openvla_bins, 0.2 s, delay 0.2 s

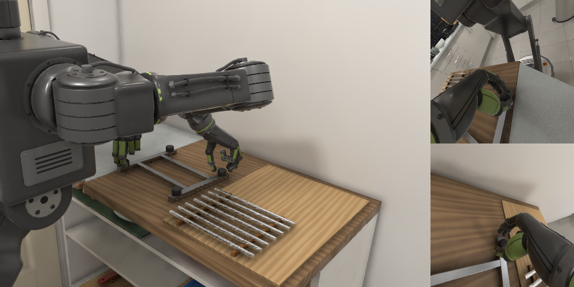R 19 67 1165, -4 93 37, 96 -6 26, 31, tips 15 24 124, 24 70 126, 7 70 126, -10 40 63, -21 39 57. L -265 48 1184, -4 93 36, 9 -36 93, 24, tips 23 -28 124, 24 -66 125, 5 -68 125, -10 -40 58, -21 -41 51. Base. Camera 524, 4 -93 -37

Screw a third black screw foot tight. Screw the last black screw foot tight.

128 128 128 128 128 128 90 128 128 128 128 128 128 128 128 128 128 128 129 128 128 129 128 128 128 128 128 128 88 128 128 128 128 128 128 128 128 128 128 127 129 128 128 130 128 128 128
